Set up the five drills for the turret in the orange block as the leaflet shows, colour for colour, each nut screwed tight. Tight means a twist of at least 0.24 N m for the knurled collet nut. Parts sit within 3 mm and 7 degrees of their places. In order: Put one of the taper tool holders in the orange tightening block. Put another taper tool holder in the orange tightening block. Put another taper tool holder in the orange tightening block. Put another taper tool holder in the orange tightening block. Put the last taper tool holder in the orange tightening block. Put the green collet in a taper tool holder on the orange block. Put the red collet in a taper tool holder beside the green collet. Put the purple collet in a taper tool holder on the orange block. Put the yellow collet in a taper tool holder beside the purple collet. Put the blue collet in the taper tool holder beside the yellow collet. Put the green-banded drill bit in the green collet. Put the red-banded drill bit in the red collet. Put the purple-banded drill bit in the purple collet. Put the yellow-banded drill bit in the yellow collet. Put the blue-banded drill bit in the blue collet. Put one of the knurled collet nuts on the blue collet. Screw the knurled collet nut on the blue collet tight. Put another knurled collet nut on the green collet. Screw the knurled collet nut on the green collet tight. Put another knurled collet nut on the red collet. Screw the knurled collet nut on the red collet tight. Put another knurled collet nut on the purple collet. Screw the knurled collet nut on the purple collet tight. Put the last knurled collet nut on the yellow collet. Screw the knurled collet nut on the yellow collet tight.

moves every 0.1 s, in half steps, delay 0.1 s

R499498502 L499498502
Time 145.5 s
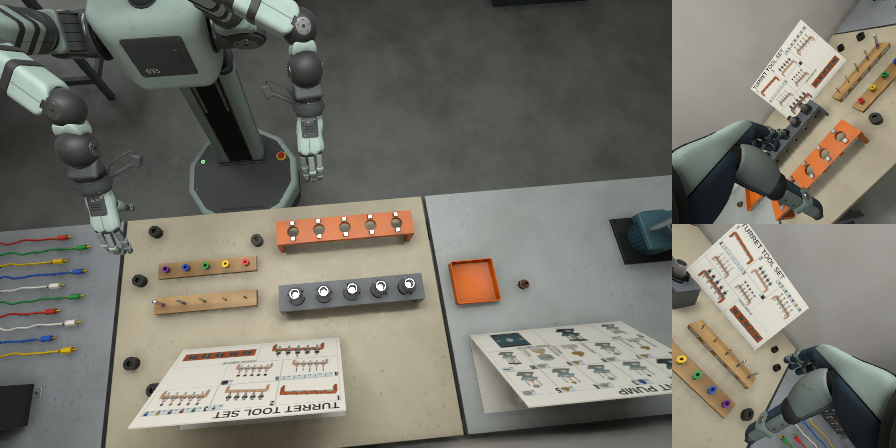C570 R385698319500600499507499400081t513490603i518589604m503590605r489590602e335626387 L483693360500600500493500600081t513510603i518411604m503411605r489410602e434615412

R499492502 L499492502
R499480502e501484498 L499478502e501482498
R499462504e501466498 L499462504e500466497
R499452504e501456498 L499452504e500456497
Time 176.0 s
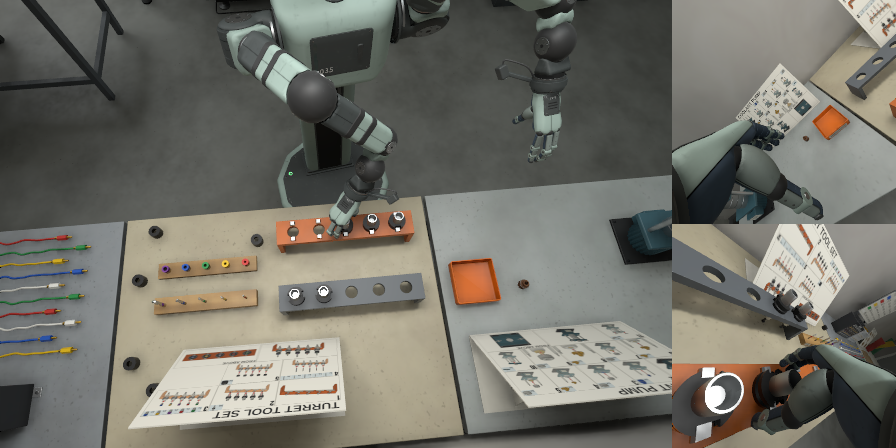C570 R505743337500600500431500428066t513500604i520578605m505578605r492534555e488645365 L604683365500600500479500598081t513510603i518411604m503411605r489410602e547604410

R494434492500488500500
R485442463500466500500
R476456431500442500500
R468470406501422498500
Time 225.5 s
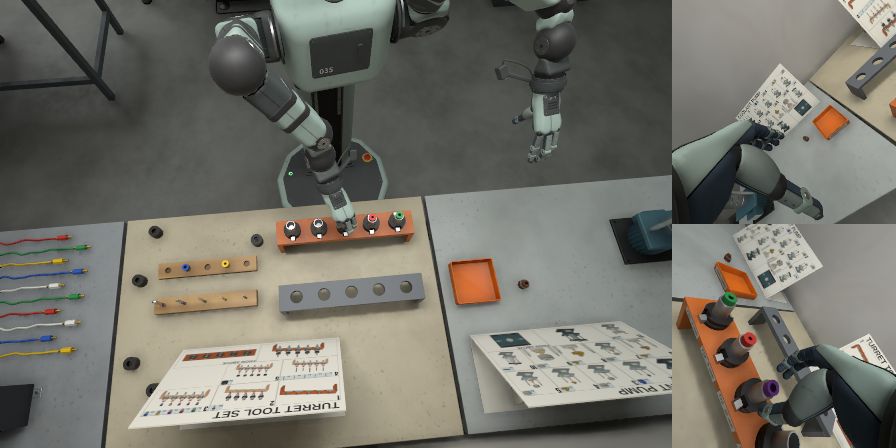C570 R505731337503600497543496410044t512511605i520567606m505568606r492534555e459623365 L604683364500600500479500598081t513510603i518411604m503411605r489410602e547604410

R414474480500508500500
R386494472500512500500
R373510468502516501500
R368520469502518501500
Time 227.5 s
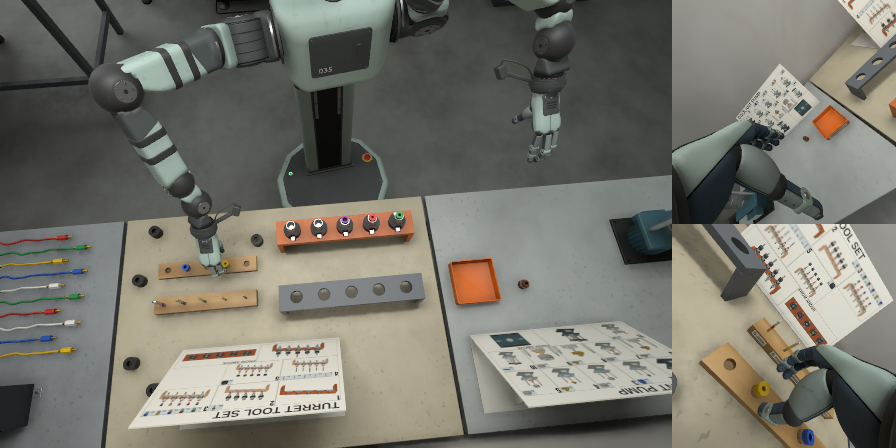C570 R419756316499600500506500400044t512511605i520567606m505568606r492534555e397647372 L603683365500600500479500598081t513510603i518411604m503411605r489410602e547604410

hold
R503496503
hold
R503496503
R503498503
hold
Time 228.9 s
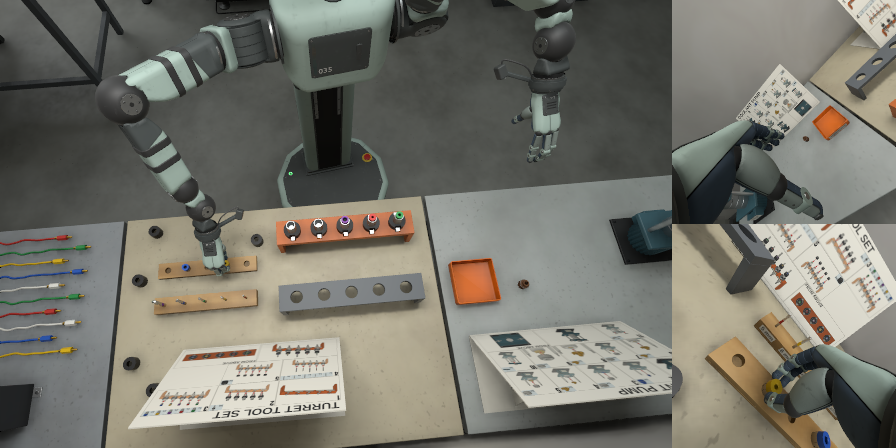C570 R420762316500600500506500400016t512525605i520553606m505553606r492534555e398652369 L603682364500600500479500598081t513510603i518411604m503411605r489410602e547604410

Rt501506498i500496498m500496498r500500499
Rt501512496i499494498m500495497r500500497
Rt502515495i499494498m500494497
Rt501513496
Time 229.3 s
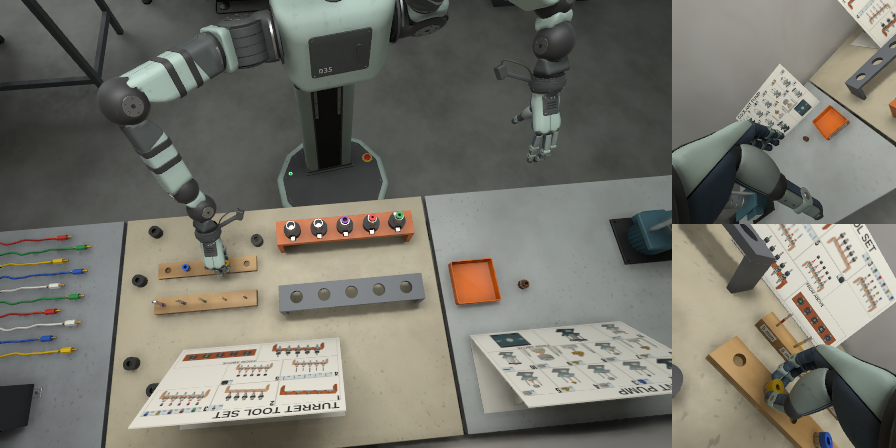C570 R420763315500600499506499400013t513526604i520551605m505552605r492534553e398653369 L603683365500600500479500598081t513510603i518411604m503411605r489410602e547604410

Rt501510497i499495499r500500498
Rt501508498i499496499m500495498r500500498
R500498503r500500498
Rr500500498
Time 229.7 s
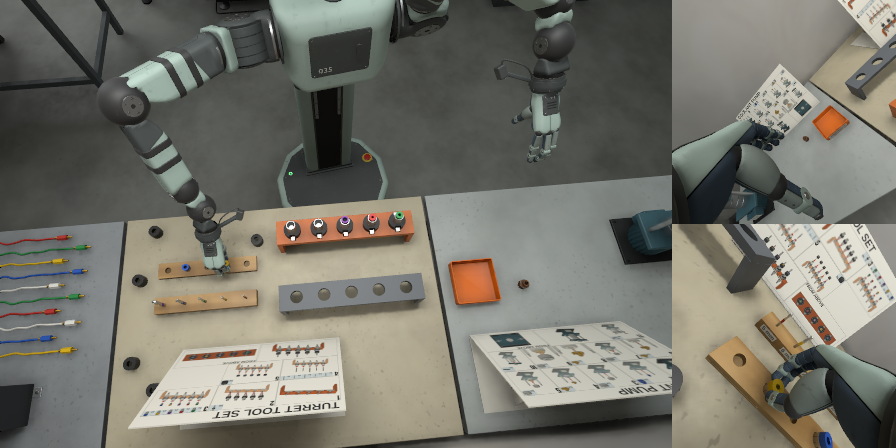C570 R420763315500600499506499400012t513526604i520551605m506552605r492534551e398653369 L603683365500600500479500598081t513510603i518411604m503411605r489410602e547604410

Rr500500498
hold
Rt500508498r500501498
R502484504
R502460504
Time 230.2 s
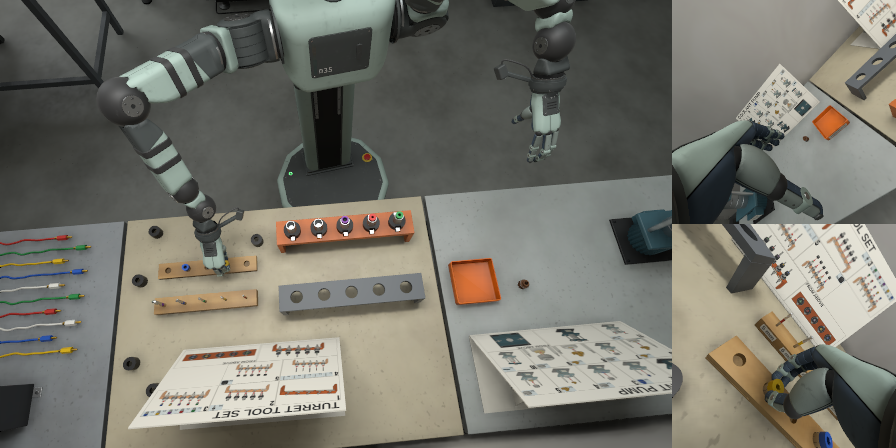C570 R420763315500600499506499400013t513526604i520551605m506552605r492534549e398653369 L603683364500600500479500598081t513510603i518411604m503411605r489410602e547604410

R512428505500496500500
R526402510500492500500r500501499
R551392518500488500500t501510498
R578398526500486500500t501511497
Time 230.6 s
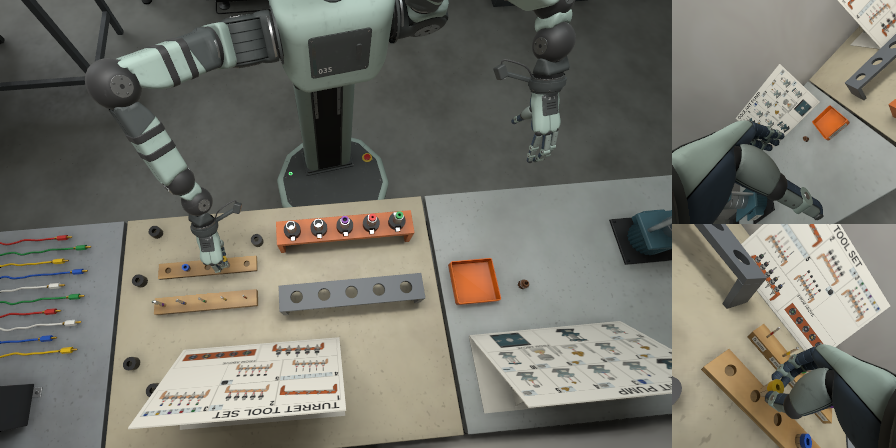C570 R422750316500600499508499400013t512526604i520550605m506552605r492535547e397643374 L603682364500600500479500598081t513510603i518411604m503411605r489410602e547604410

R600414532502484501500t501512496i499495498m499494498e540432509
R614432537502484501500t501513496
R621446538500484500500t501512496
R627456540500482500500t501510497
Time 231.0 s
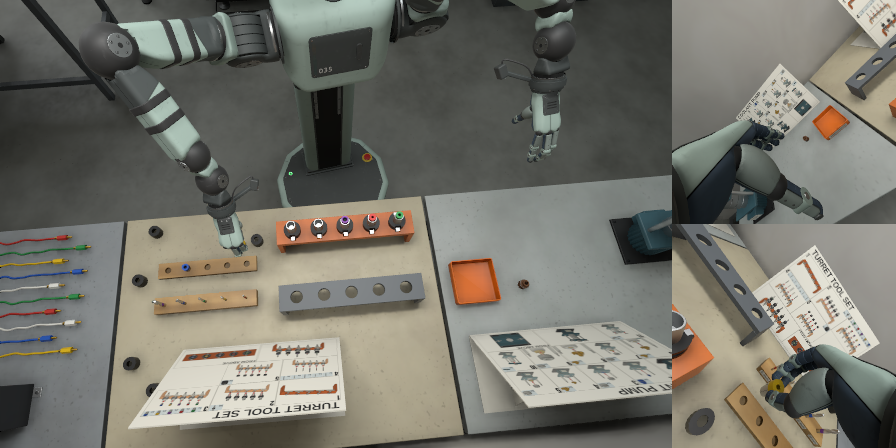C570 R442732322500600499519499402012t512527604i519551605m505552605r492536547e404628377 L603683365500600500479500598081t513510603i518411604m503411605r489410602e547604410

R627466543500482500500t501511496
R632470544500484500500t501512496m500493497
R626478541500488500500
R611490537500490500500
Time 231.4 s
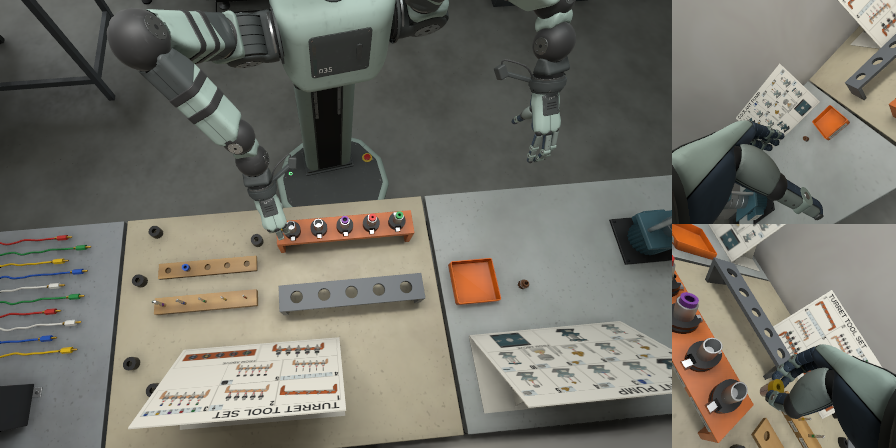C570 R468724330500600499531499405012t512527604i519551605m505552605r492536547e425618373 L603683364500600500479500598081t513510603i518411604m503411605r489410602e547604410

R584506529501492498500
R549524517t501510497m500494497
R520526507t501509498i500496499m500494498
Rt500507498m500495498
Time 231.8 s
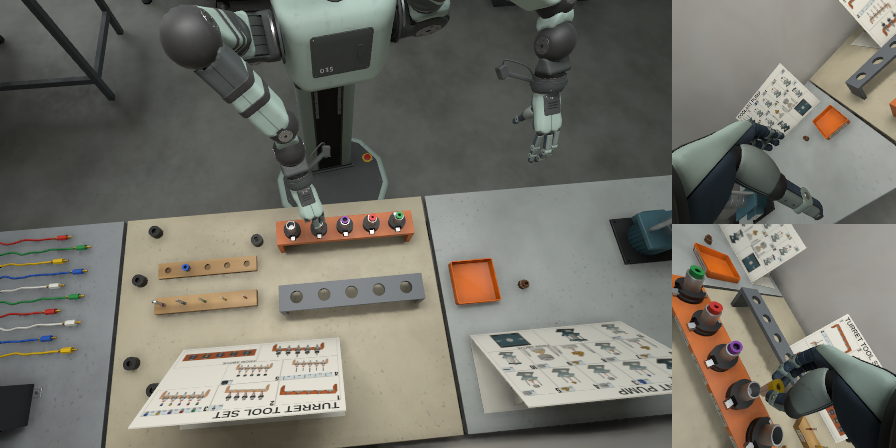C570 R487725336500600500536500407012t512527604i519551605m505552605r492536547e444616369 L604683365500600499479500598081t513510603i518411604m503411605r489410602e547604410

hold
hold
hold
hold
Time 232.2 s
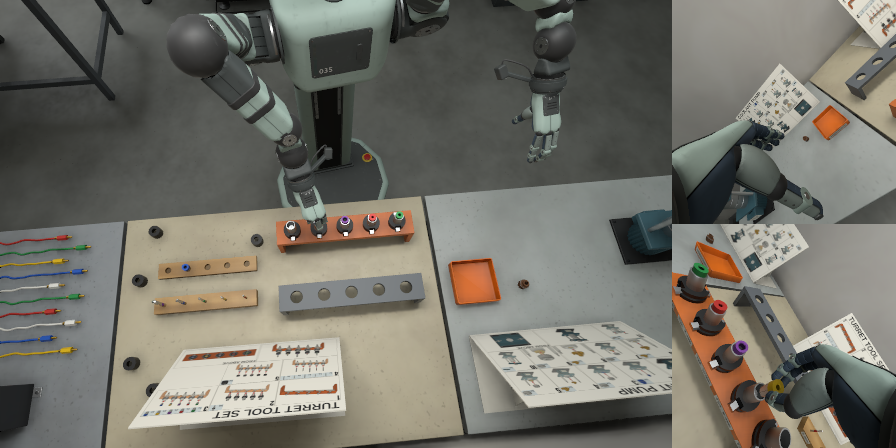C570 R488727336501600500536499407012t512526604i520550605m505552605r492536547e446618368 L603683365500600500479500598081t513510603i518411604m503411605r489410602e547604410

hold
R497500500
R497500500
hold
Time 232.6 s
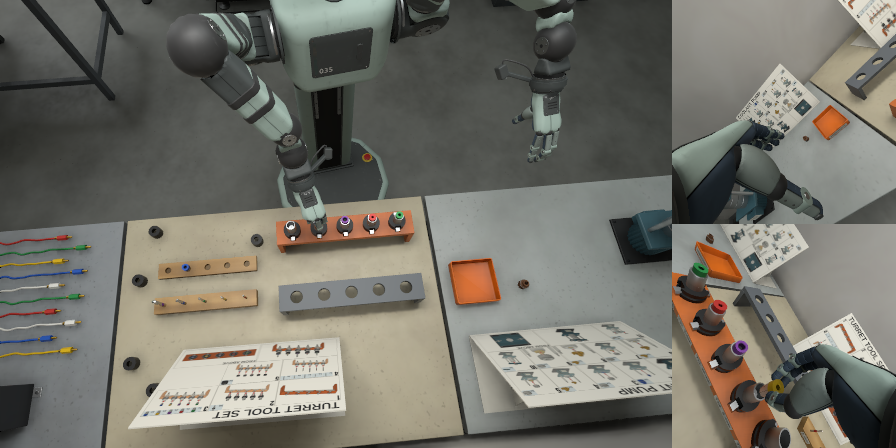C570 R487727336501600500536499407012t512526604i520550605m505552605r492536547e445618368 L603683365500600500479500598081t513510603i518411604m503411605r489410602e547604410

hold
Rt501509497i499497499
R499500502499500502500
R502502501
R503506503496500502500
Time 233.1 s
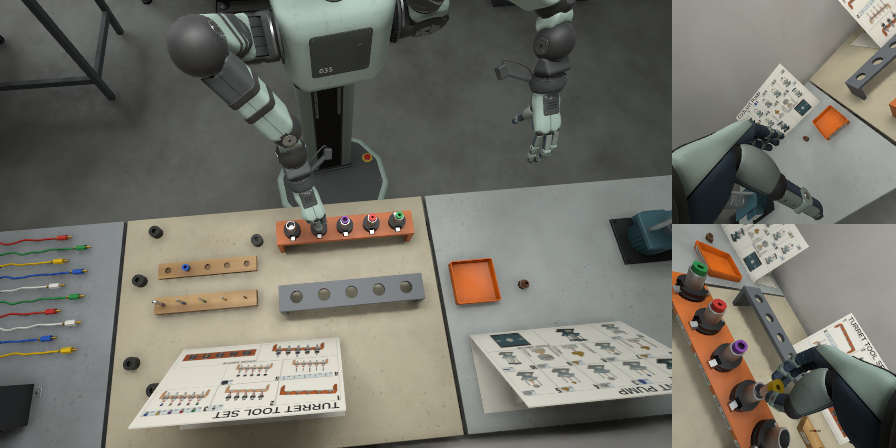C570 R487727335500600499536499407012t512526604i520550605m505552605r492536547e445618368 L603683365500600500479500598081t513510603i518411604m503411605r489410602e547604410

R503514503e512516486
R500522503499500502500e509522481
R499524502
R499524502
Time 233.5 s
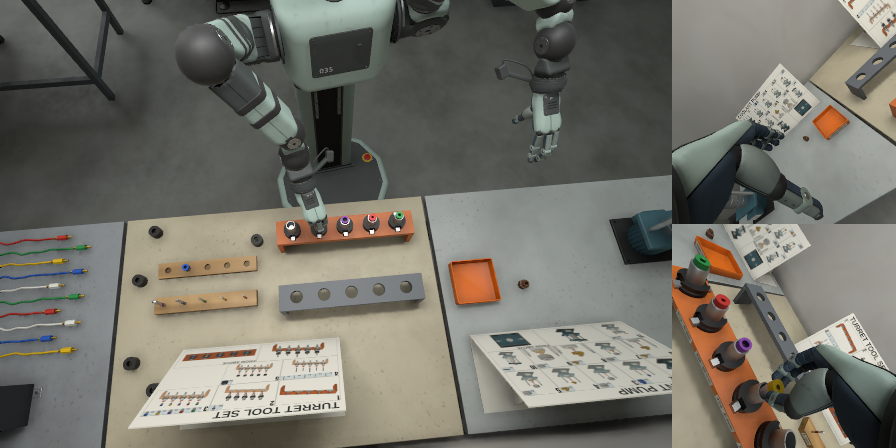C570 R488731335499600498536498407012t512526604i520550605m505552605r492536547e448620366 L603683365500600500479500598081t513510603i518411604m503411605r489410602e547604410

R499518502
R500512503
hold
hold
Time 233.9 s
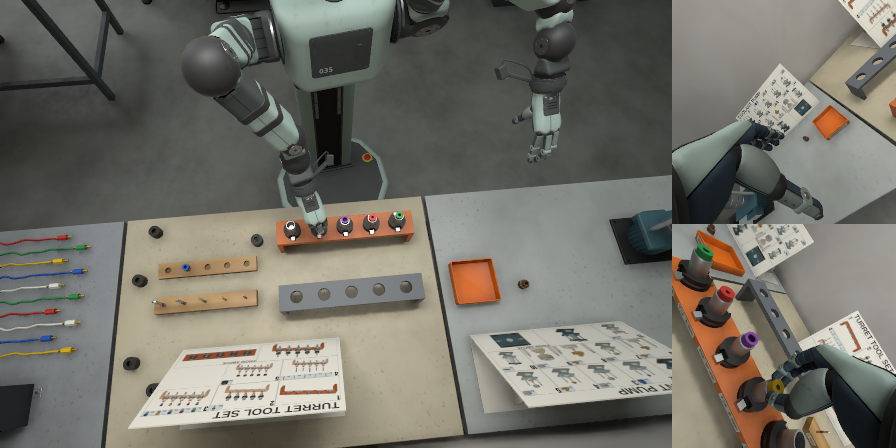C570 R488734335499600497536498407012t512526604i520550605m505551605r492536547e449623363 L603683365500600500479500598081t513510603i518411604m503411605r489410602e547604410

hold
hold
Rt501504499i500498499m500498499
Rt499500500i500499500m500500501
Rt500499500i500501500m500501500
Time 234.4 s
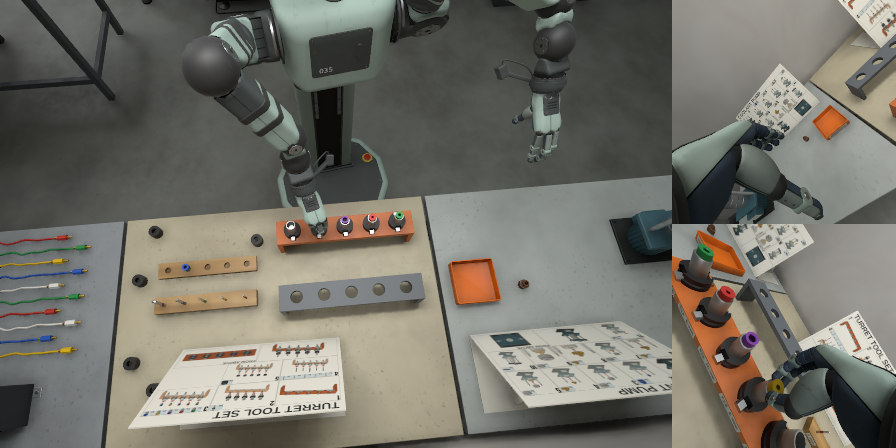C570 R488734335499600498536498407013t512526604i520550605m505552605r492536547e449624363 L603683365500600500479500598081t513510603i518411604m503411605r489410602e547604410

hold
R499502502t500500499i500502500m500502500
Rt500499500i500502500m500502500
Rt500495500i500505500m500507501
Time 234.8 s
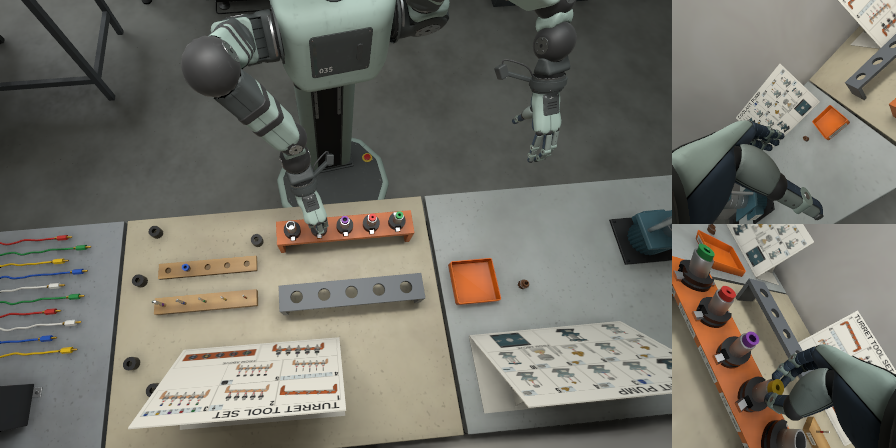C570 R488735335499600498536498407016t512524604i520552605m505552604r492536547e449624363 L603683365500600500479500598081t513510603i518411604m503411605r489410602e547604410

Rt500490500i500510500m500513501r500499504
Rt500489500i500512500m500518500
Rt500491500i500511500m500511500r500499504
Rt500496500m500504500r500499505
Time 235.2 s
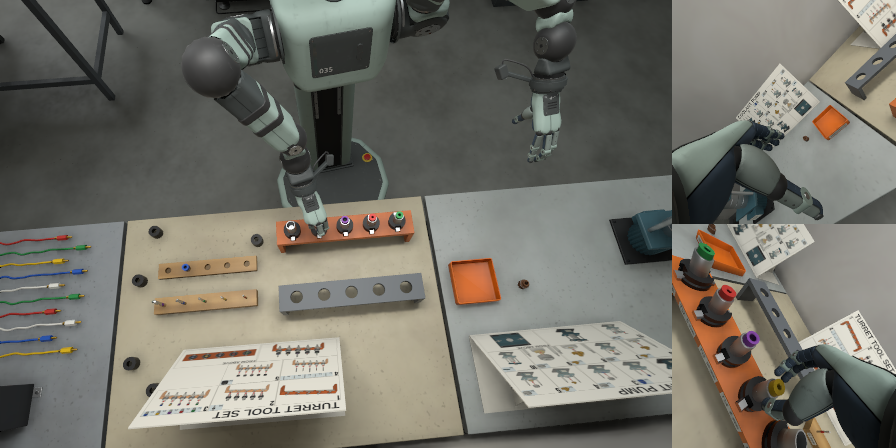C570 R488735335499600498536498407035t512515604i520561605m505564605r492535550e449624363 L603683365500600500479500598081t513510603i518411604m503411605r489410602e547604410

hold
Rm500499500r500500503
hold
R497486500r500500501
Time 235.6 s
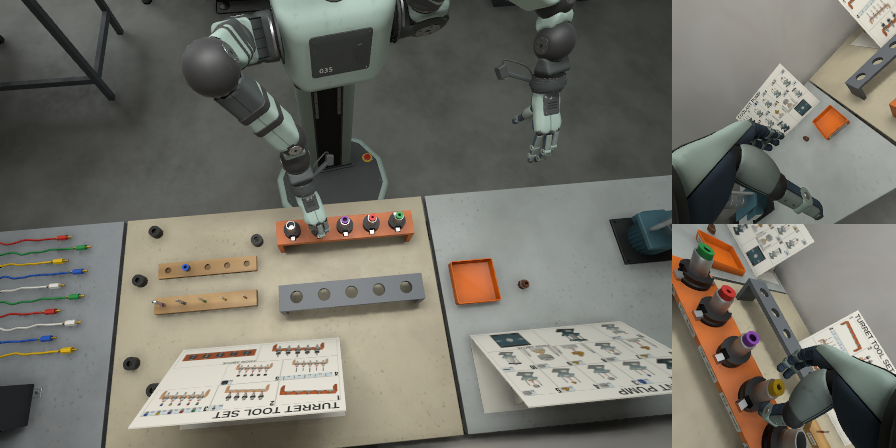C570 R488735335499600498536498407044t512511604i520568605m505568605r492534554e449624363 L603683365500600500479500598081t513510603i518411604m503411605r489410602e547604410

R494466500500502500500
R473460497500504500500
R441472491500506500500
R405494481500508500500
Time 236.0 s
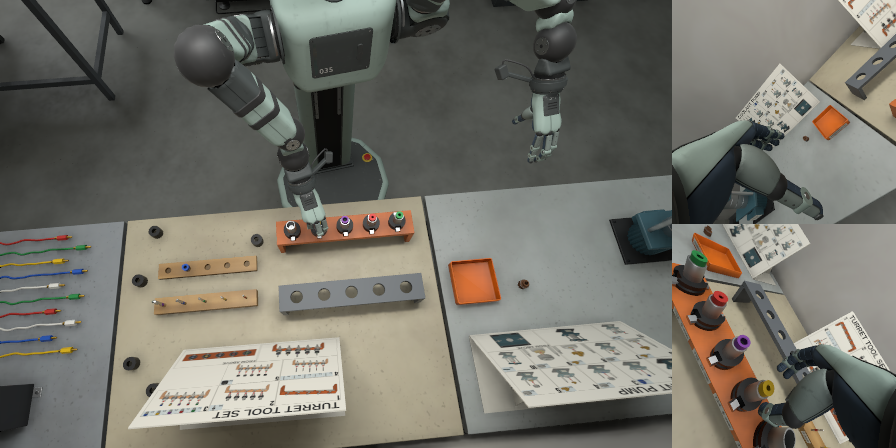C570 R486730335499600498535498406044t512511604i520568605m505568605r492534555e446620366 L604683365500600500479500598081t513510603i518411604m503411605r489410602e547604410

R379512471500512500500
R365524469501516498500
R363528471501518498500
R365530472500518500500
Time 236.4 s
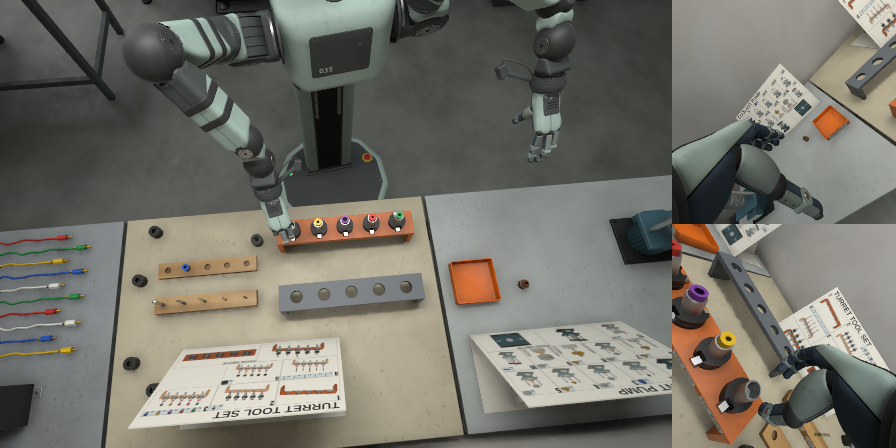C570 R463731329499600498527499404044t512511604i520568605m505568605r492534555e423623369 L603683364500600500479500598081t513510603i518411604m503411605r489410602e547604410

R366532470499520502500e400548538
R366532470499520502500e417546537
R365534472500520500500
R368534472500518500500
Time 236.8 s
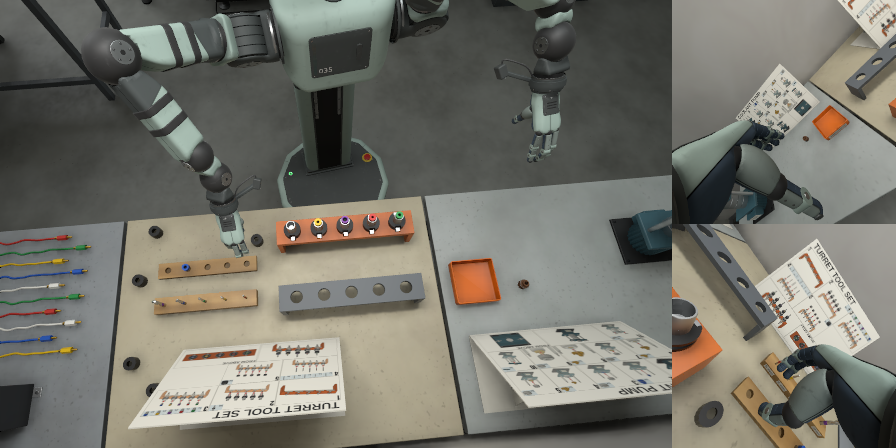C570 R434738323499600499513499401044t512511604i520568605m505568605r492534555e401632377 L603683365500600500479500598081t513510603i518411604m503411605r489410602e547604410

R369536470500518500500
R375538470500516500500
R384542475500514500500e471552506
R407544482499510502500e476552503
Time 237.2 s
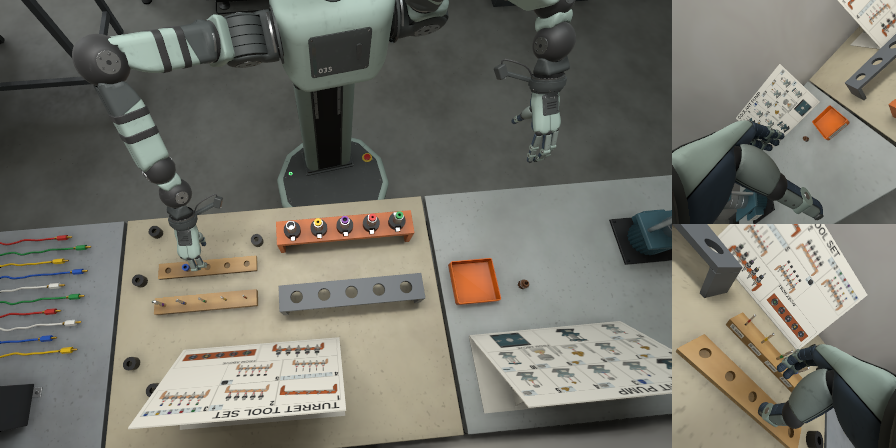C570 R407746317499600500500500400044t512511604i520568605m505568605r492534555e392641381 L603683365500600500479500598081t513510603i518411604m503411605r489410602e547604410

R438540488
R468530494
R490512499
hold
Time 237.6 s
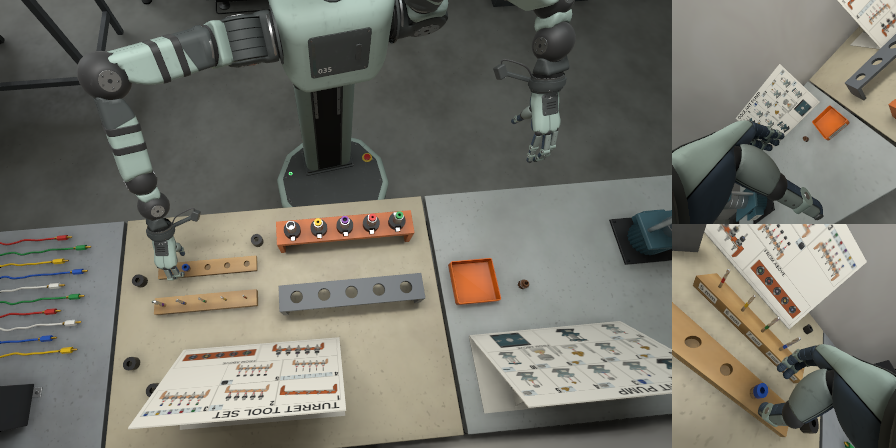C570 R392755314499600500496500400044t512511604i520568605m505568605r492534555e389650381 L603682364500600500479500598081t513510603i518411604m503411605r489410602e547604410

R503496503
hold
R502504501t501503500i500496500m500497500
R504516501501502498500t501507500i500493500m500493500
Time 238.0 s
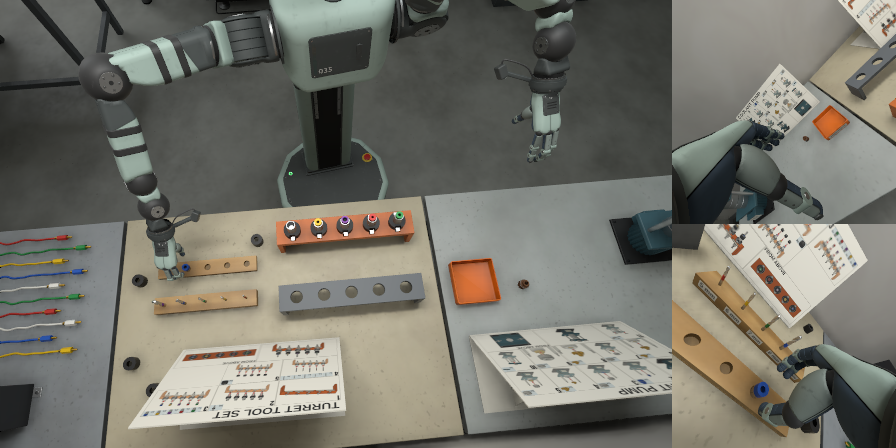C570 R392755314499600499496499400044t512511604i520568605m505568605r492534555e389650381 L603683365500600500479500598081t513510603i518411604m503411605r489410602e547604410

R504526501t500510500i500490500m500491500
R503530503t500511500i500489500m500489500
R503524503t500510500i500490500m500489500
R503516503t500507500i500496500m500495500
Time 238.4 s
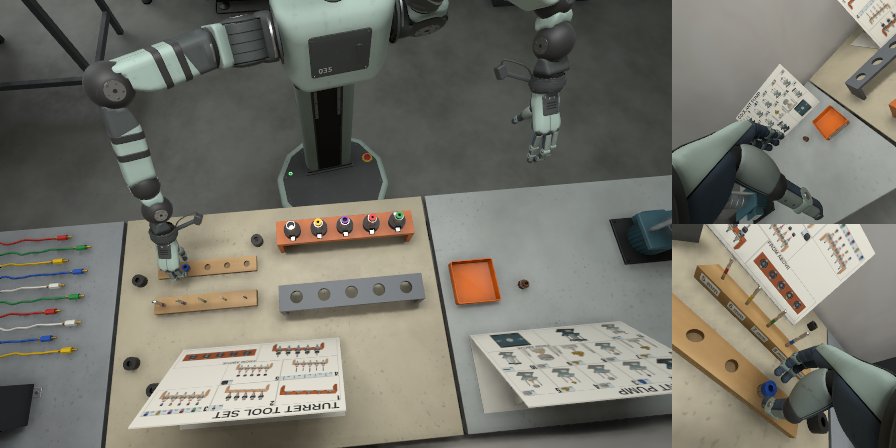C570 R392760313499600500495500400025t512521604i520558605m505559605r492534555e389654379 L603683364500600500479500598081t513510603i518411604m503411605r489410602e547604410

R500506503t500502500i500496500m500496500
Rt500498500i500499500m500499500
Rt500503499i499497499m500497499r500500499
Rt501509497i499495498m500495498r500500497
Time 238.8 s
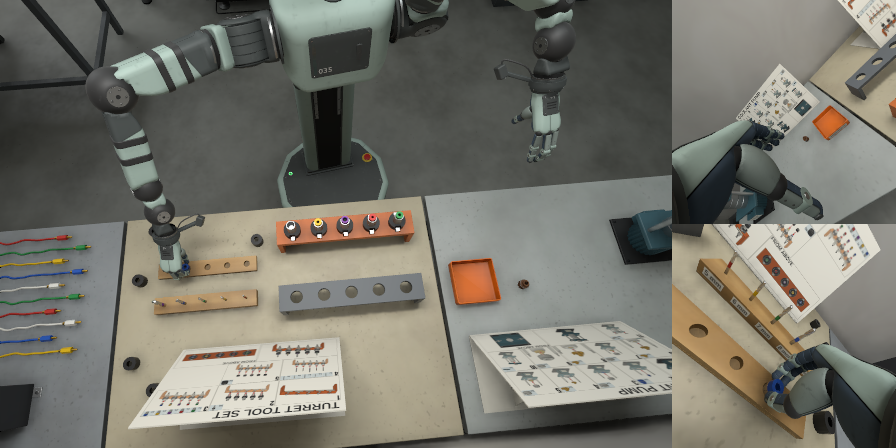C570 R392763313499600500495500400015t513525604i520552605m505553605r492534555e389656378 L603683365500600500479500598081t513510603i518411604m503411605r489410602e547604410

Rt501512496i499494498m500494497
R502498501t501511497
R503494503m500493497r500500498
R505476504r500500498
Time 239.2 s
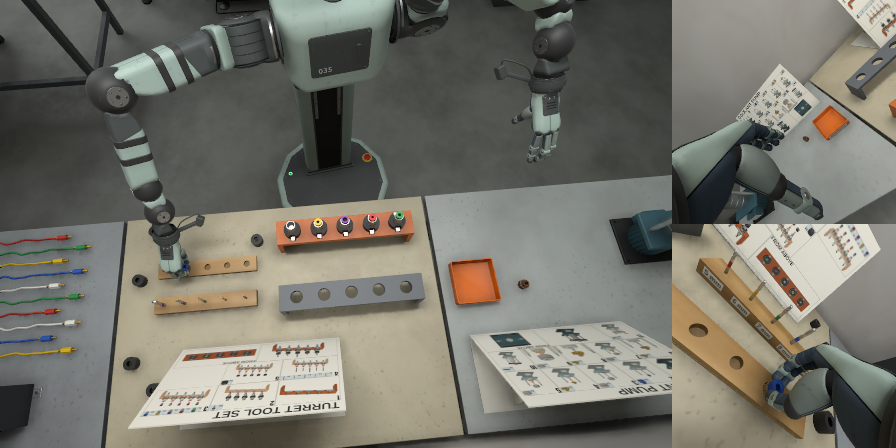C570 R392763313499600500495500400012t513527603i520550605m505552605r492534553e389656378 L603683364500600500479500598081t513510603i518411604m503411605r489410602e547604410

R510454504500498500500t500511497r500500498
R533440511500494500500m499494498r500500498
R561434519500492500500
R587434526500490500500r500500498e514444512
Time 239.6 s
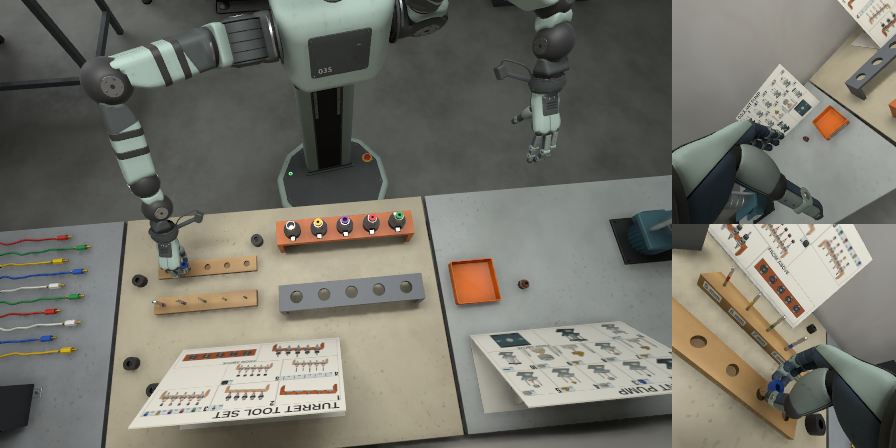C570 R395755314500600500497500400012t513526604i520550605m506552605r492534550e389650380 L603682364500600500479500598081t513510603i518411604m503411605r489410602e547604410

R602438529500488500500
R611442531500486500500
R614446534500484500500r500501499
R614448534500484500500
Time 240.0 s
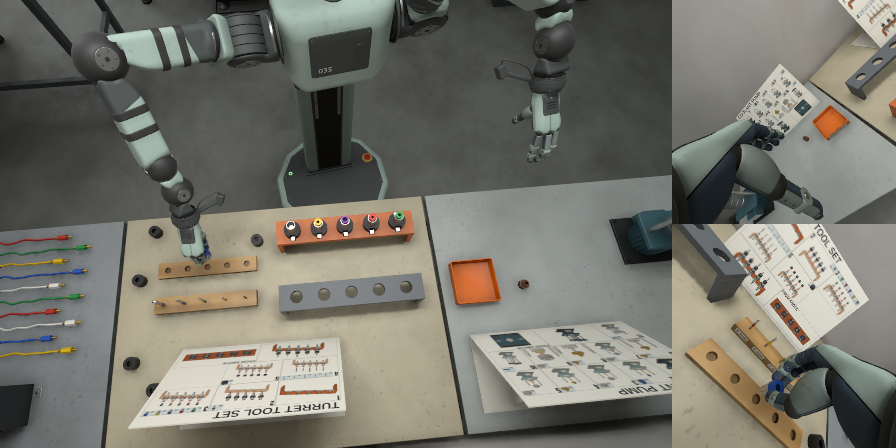C570 R415743319500600500505500400012t513527604i520550605m505552605r492534548e394638382 L603683365500600500479500598081t513510603i518411604m503411605r489410602e547604410

R614448534500484500500e546454487
R615448532500484500500e554454484
R617450534500484500500r500501499
R616454535500486500500
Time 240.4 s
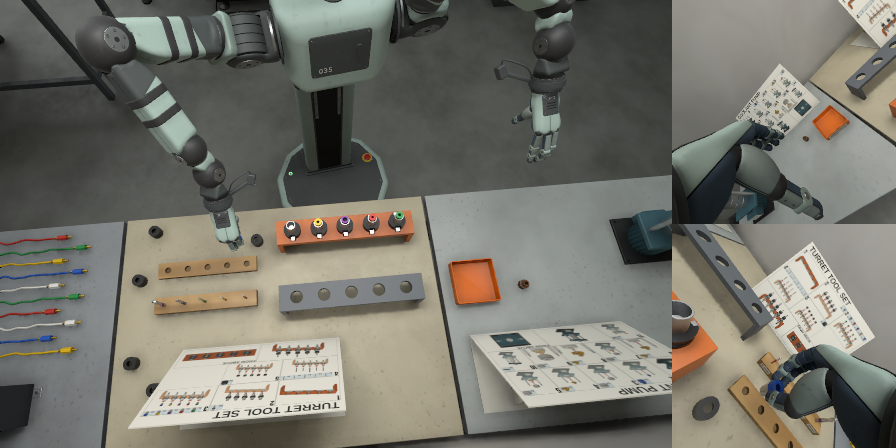C570 R439732326500600499517499401012t513527604i520550605m505552605r492535548e403627380 L603683364500600500479500598081t513510603i518411604m503411605r489410602e547604410

R614460534501486498500
R601472530501490498500
R582486524500494500500
R552506516500496500500
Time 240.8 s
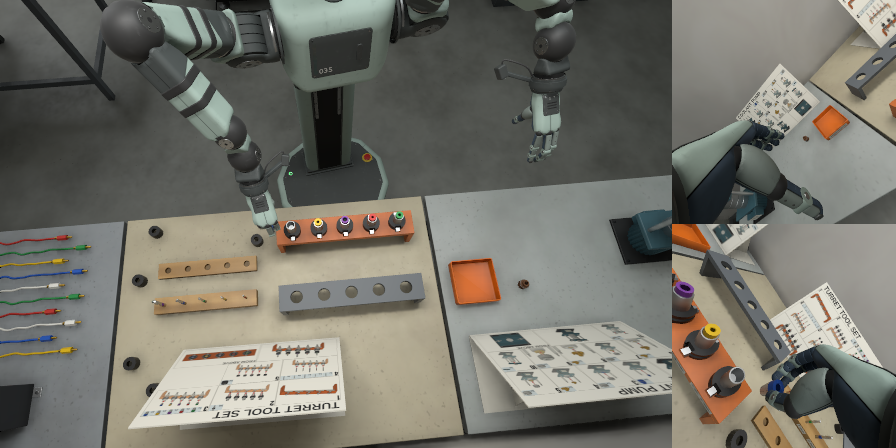C570 R462724332500600499526499403012t513527604i520550605m505552605r492536547e421617376 L603683365500600500479500598081t513510603i518411604m503411605r489410602e547604410

R527522508
R507520504
R500508503
hold
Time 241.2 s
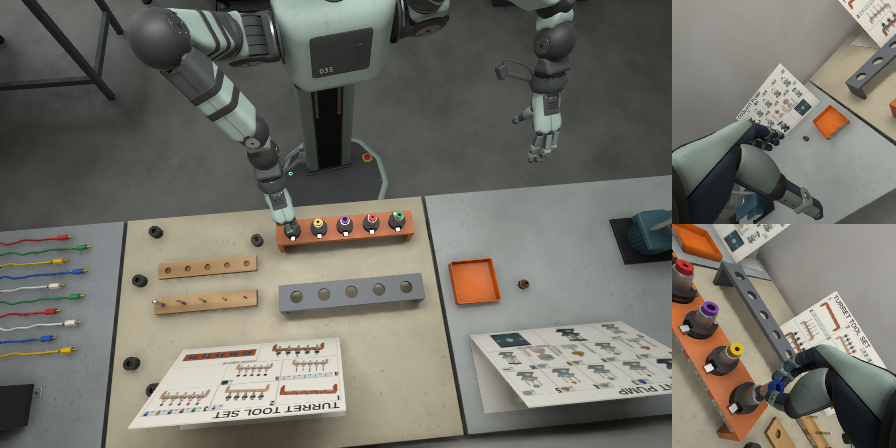C570 R470727334500600499528499404012t513527604i520550605m505552605r492536547e430618371 L603683365500600500479500598081t513510603i518411604m503411605r489410602e547604410

hold
hold
hold
R500502500500500506500
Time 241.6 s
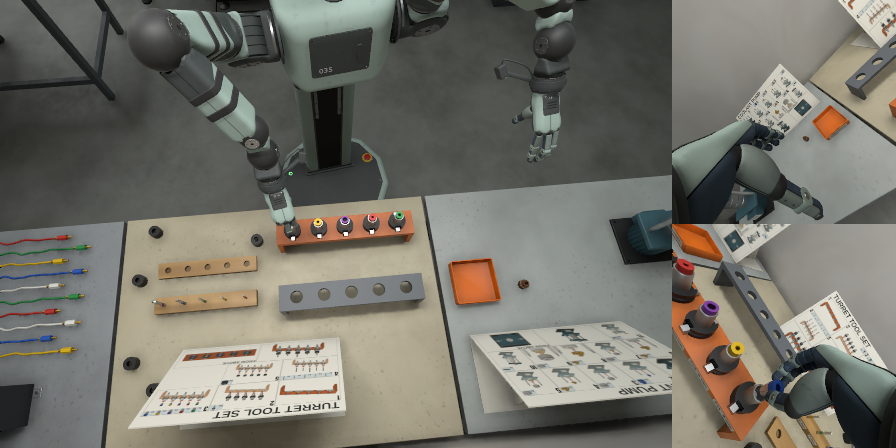C570 R470727334500600499528499404012t513527604i520550605m505552605r492536547e430618371 L603683365500600500479500598081t513510603i518411604m503411605r489410602e547604410

R502508501501500508500
R503514503499500507500
R500520503
R499524502
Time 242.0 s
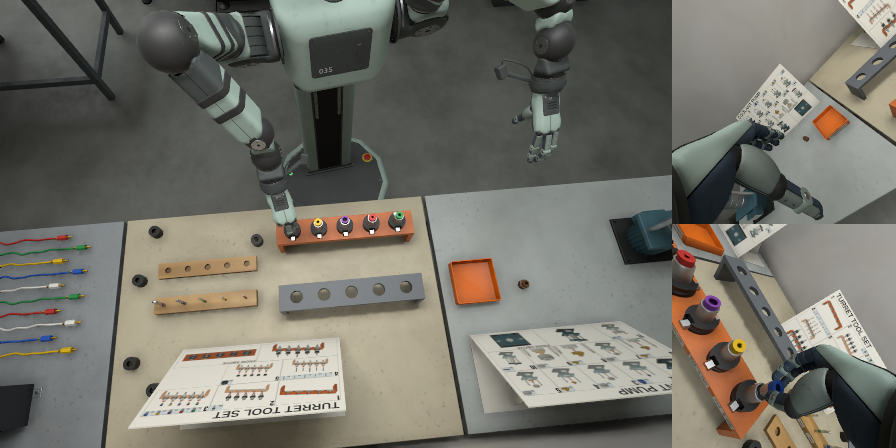C570 R470729334496600499528500404012t513527604i520550605m505552605r492536547e434618369 L603683365500600500479500598081t513510603i518411604m503411605r489410602e547604410

R499524502
R499520502
R500512503
hold
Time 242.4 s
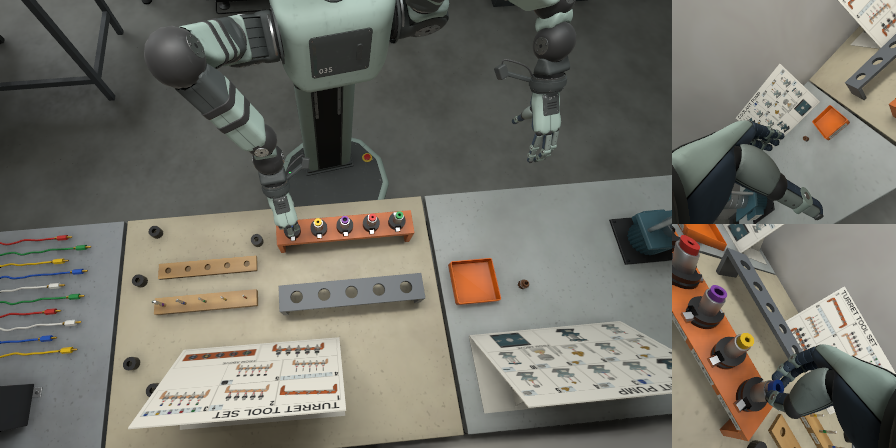C570 R470734334496600499528500404012t513527604i520550605m505552605r492536547e436622366 L603683364500600500479500598081t513510603i518411604m503411605r489410602e547604410

R500500503
hold
hold
Rt500506499i500498500m500497499
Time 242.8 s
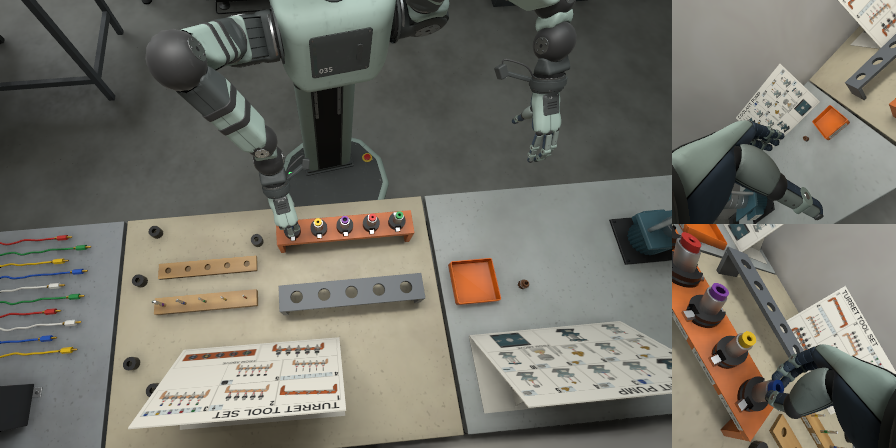C570 R470734334496600499528500404012t513527604i520550605m505552605r492536547e436622365 L603683365500600500479500598081t513510603i518411604m503411605r489410602e547604410

Rt500501500i500499500m500499500
Rt500499500i500501500m500501500
hold
Rt500500499i500502500m500502500
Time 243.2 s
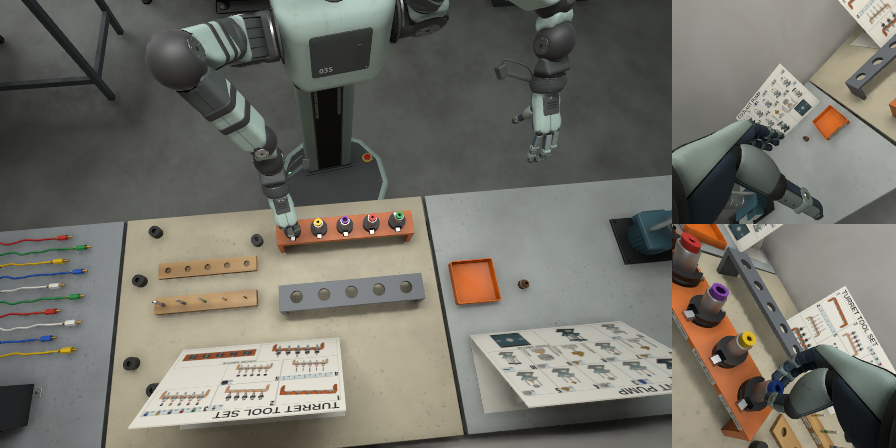C570 R470734334496600499528500404014t512524604i520551605m505552605r492536547e436622365 L603683365500600500479500598081t513510603i518411604m503411605r489410602e547604410

Rt500499500m500502500
Rt500495500i500505500m500506500
Rt500492500i500508500m500509500r500499504
Rt500494500i500508500m500507500
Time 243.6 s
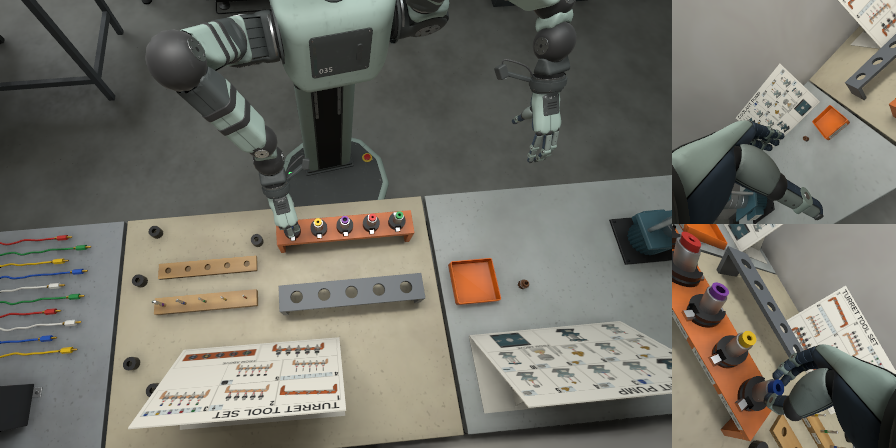C570 R470735334496600499528500404021t512522604i520554605m505556605r492536547e436622365 L603683365500600500479500598081t513510603i518411604m503411605r489410602e547604410

Rr500499504
Rr500499505
hold
R499488502r500499503
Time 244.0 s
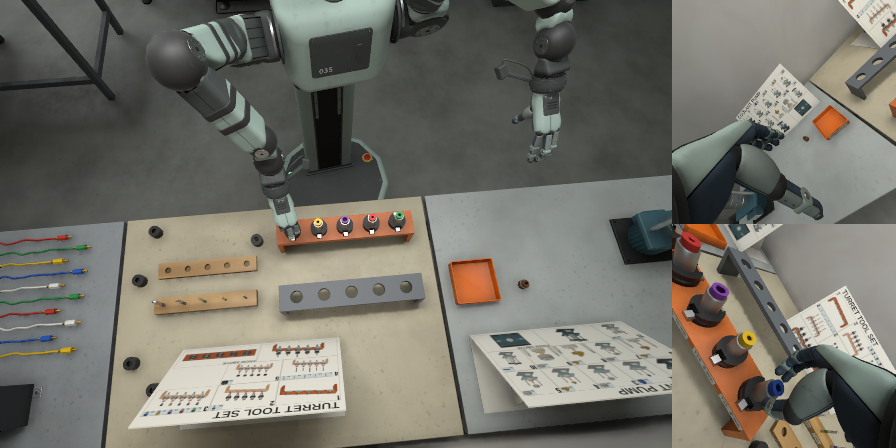C570 R470735334496600499528500404032t512517604i520561605m505562605r492534553e436622365 L603683365500600500479500598081t513510603i518411604m503411605r489410602e547604410

R497468500i500501500
R482460490500502500500r500500501
R458468472500504500500e444490525
R432484451500506500500e422510519
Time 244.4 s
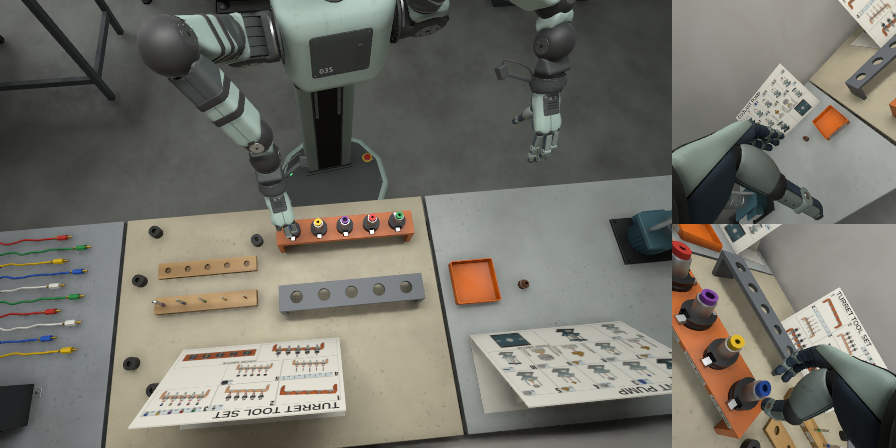C570 R467729332496600499527500404032t512517604i520562605m505562605r492534555e433619369 L604683365500600500479500598081t513510603i518411604m503411605r489410602e547604410

R411498435501510498500
R399510427500512497500
R394516423498512499500
R393520425498512499500
